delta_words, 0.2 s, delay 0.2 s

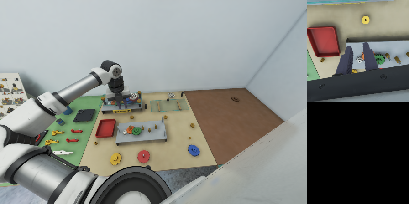R -175 431 398, 0 100 0, 96 0 27, 22. Base. Camera 593, 0 71 71, 100 0 0

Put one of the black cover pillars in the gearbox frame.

R left 46 down 1 away 91 cw 2 open 8 B500500500
